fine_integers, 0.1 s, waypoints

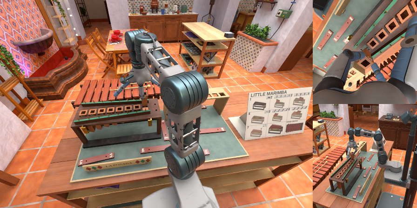R 543 154 307, 0 0 -100, 100 0 0, 33, tips 0 -12 157, 126 0 136, 0 40 157, -126 0 136. Base. Head -8 43. Camera 22 152 723, 73 -10 -68, -14 -99 0
54261,15403,30736,22178,22228,10,3310,0,-1163,15725,12613,0,13571,0,4047,15728,-12613,0,13571,0,0,0,-1383,7488

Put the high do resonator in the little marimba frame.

54215,15126,28499,22155,22266,57,1926,0,-560,15460,12617,0,13566,0,2874,15380,-12617,0,13566,12,0,-2,-1468,7469
